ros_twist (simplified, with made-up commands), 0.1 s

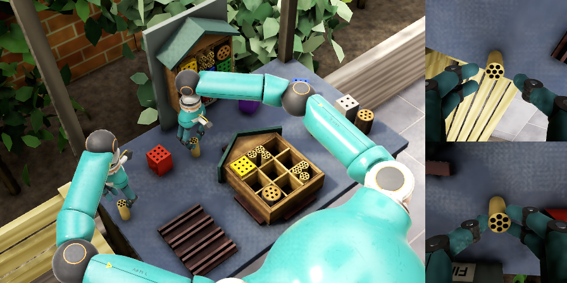R 633 -56 72, -1 1 -100, -14 99 1, 17, tips 0 -16 145, 12 19 146, -12 19 147. L 574 238 97, 1 0 -100, -94 -34 -1, 41, tips 0 29 146, 12 -28 147, -12 -29 147. Base. Camera -215 451 1222, 54 -36 -76, -61 -79 -5

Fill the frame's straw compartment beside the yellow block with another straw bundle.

right_twist: {linear: {x: -0.039, y: -0.017, z: 0.096}, angular: {x: 0.00, y: 0.00, z: -0.13}}
right_gripper: {position: 0.003}
right_thumb: {thumb_x: 0.000, thumb_y: 0.000, thumb_z: 0.000}
right_index: {index_x: 0.000, index_y: 0.000, index_z: 0.000}
right_middle: {middle_x: 0.000, middle_y: 0.000, middle_z: 0.000}
left_twist: {linear: {x: 0.000, y: 0.000, z: 0.000}, angular: {x: 0.00, y: 0.00, z: 0.00}}
left_gripper: {position: 0.041}
left_thumb: {thumb_x: 0.000, thumb_y: 0.000, thumb_z: 0.000}
left_index: {index_x: 0.000, index_y: 0.000, index_z: 0.000}
left_middle: {middle_x: 0.000, middle_y: 0.000, middle_z: 0.000}
cmd_vel: {linear: {x: 0.000, y: 0.000}, angular: {z: 0.00}}
